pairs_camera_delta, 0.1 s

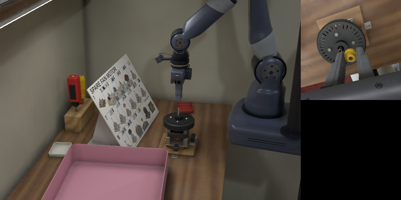R 107 -13 1772, 0 91 41, 21 -40 89, 21. Base. Camera 912, 0 -91 -41

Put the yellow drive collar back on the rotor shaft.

position x=+1 y=+2 z=-26 rotation rx=-0.4 ry=+0.0 rz=+0.0 grip=-21 | base forward=+0 left=+0 turn_left=+0.0
